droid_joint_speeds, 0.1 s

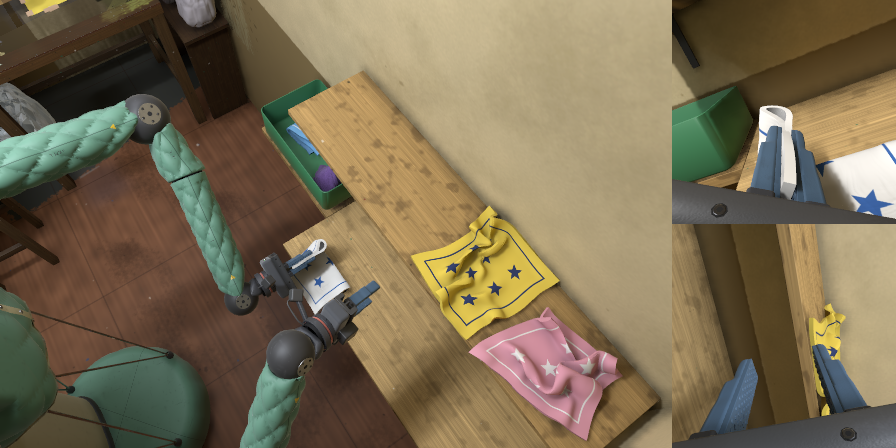R joints 20 37 -9 125 23 -62 -67, 802 -331 1123, 94 14 -31, 31 4 95, 50. L joints 78 11 -125 99 -16 -97 -90, 785 -95 868, 100 1 0, 1 -83 -56, 6. Torso joints 744. Base. Camera 595 -554 2079, 23 37 -90, 83 -55 -2

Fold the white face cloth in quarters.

[0.00, 0.00, 0.00, 0.00, 0.00, 0.00, 0.00, 0.55, 0.01, -0.11, -0.03, -0.07, 0.07, -0.02, -0.52, 0.95, -0.002, 0.000, 0.000, 0.00]
